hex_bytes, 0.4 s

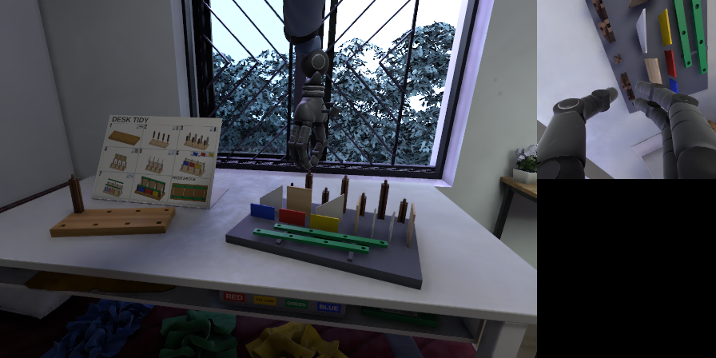R 119 204 798, -1 100 -6, -71 -5 -70, 28, tips 0 -26 177, 15 24 178, -15 24 178. Base. Camera 367, 0 31 95, 100 -1 0

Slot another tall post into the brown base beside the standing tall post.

7EC7F69247F97DF836D19800800800800800800800800800800800800
